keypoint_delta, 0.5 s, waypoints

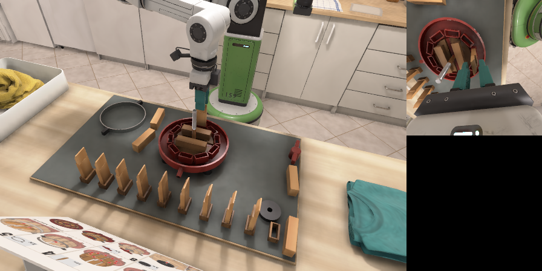R 18 461 628, 1 100 0, 29 -1 96, 24. Base. Camera 614, 3 69 72, 100 -5 0

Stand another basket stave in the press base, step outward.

R522422441512499498488500502 B500500500
